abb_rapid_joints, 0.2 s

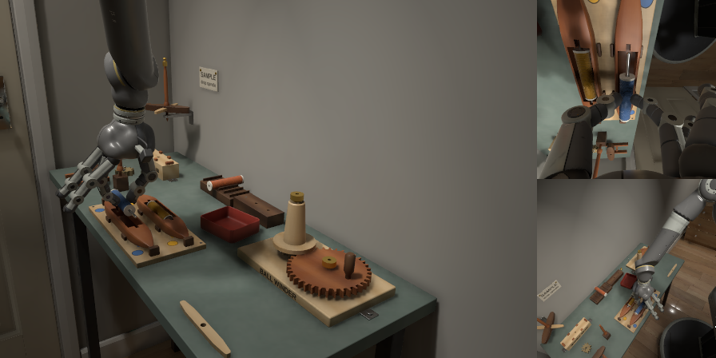R joints 59 49 48 125 -60 36 -138, 473 -63 83, 2 20 -98, -90 44 7, 13, tips 0 -20 176, 30 117 163, 0 17 178, -30 117 164. Torso joints 835. Camera -192 -753 454, 84 43 -34, 46 -89 3
MoveAbsJ [58.9,49.3,48.5,125.2,-59.5,35.7,-137.5], vmax, fine, tool0;
g_MoveTo 13.1;
Set_thumb [0.0,-19.7,176.3];
Set_index [30.3,116.7,162.9];
Set_middle [0.0,16.7,178.4];
Set_ring [-30.3,116.9,163.8];
Set_torso [835.4];

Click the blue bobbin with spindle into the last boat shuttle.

MoveAbsJ [63.9,51.8,50.1,125.9,-58.6,33.0,-141.1], vmax, fine, tool0;
g_MoveTo 0.0;
Set_thumb [0.0,-13.3,174.3];
Set_index [30.3,116.5,163.1];
Set_middle [0.0,7.3,175.1];
Set_ring [-30.3,119.9,160.3];
